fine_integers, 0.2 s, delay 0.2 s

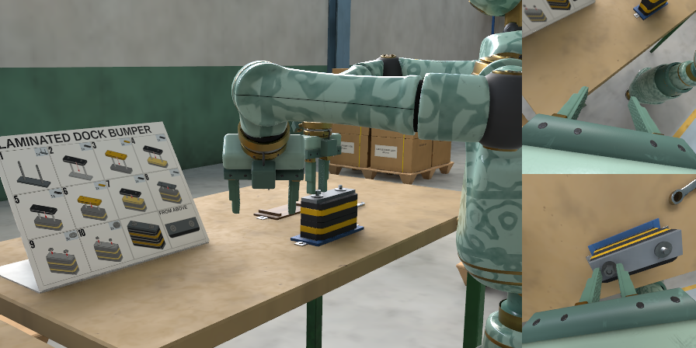R 466 2 121, 0 -1 -100, -40 -92 1, 27. L 374 495 193, 23 -52 -82, -91 -41 -1, 72. Base. Camera -14 1343 403, 41 -89 -17, -91 -42 0
46622,182,12130,30704,-6376,23,2719,37350,49473,19270,22851,-14882,7176,7242,0,0,0

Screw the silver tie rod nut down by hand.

46633,187,12126,30313,8212,-63,2719,37349,49486,19263,22853,-14884,7176,7242,-3,22,2
